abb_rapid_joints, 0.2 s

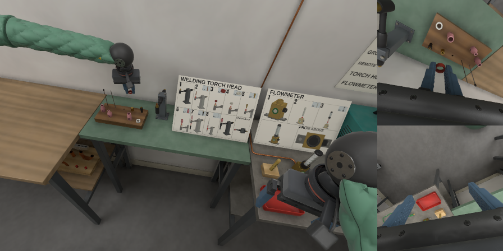R joints -37 86 65 119 101 -116 28, 499 -612 1211, 0 0 -100, 0 100 0, 110. L joints 107 28 -107 95 -90 82 -82, 850 59 1064, 20 13 -97, -52 85 0, 19. Torso joints 665. Base. Camera 289 -422 1604, 65 19 -73, 38 -92 10
T_ROB_R: MoveAbsJ [-36.6,85.7,64.8,118.9,100.9,-115.9,28.0], vmax, fine, tool0;
T_ROB_R: g_MoveTo 110.0;
T_ROB_L: MoveAbsJ [106.8,27.8,-106.7,94.9,-90.0,81.8,-82.4], vmax, fine, tool0;
T_ROB_L: g_MoveTo 18.7;
Set_torso [665.1];
Set_base [0.0,0.0,0.0];

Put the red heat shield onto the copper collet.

T_ROB_R: MoveAbsJ [-36.6,85.7,64.8,119.1,101.0,-116.0,28.1], vmax, fine, tool0;
T_ROB_L: MoveAbsJ [106.6,22.2,-105.7,91.7,-88.9,82.4,-80.1], vmax, fine, tool0;
T_ROB_L: g_MoveTo 12.8;
